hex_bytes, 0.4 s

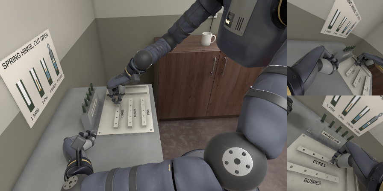R -130 458 608, -8 100 1, -99 -8 8, 0, tips 15 41 125, 16 55 126, 7 43 68, -10 41 61, -21 40 55. L -185 430 395, 31 34 89, 94 0 -33, 0, tips 13 -39 123, 21 -48 125, 4 -49 125, -12 -51 122, -28 -53 110. Base. Camera 499, -2 58 81, 100 3 0

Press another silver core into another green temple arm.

84EA5B474800800800FFF800800800800800800800800800800800800800800800800800800800800800FFF800800800800800800800800800800800800800800800800800800
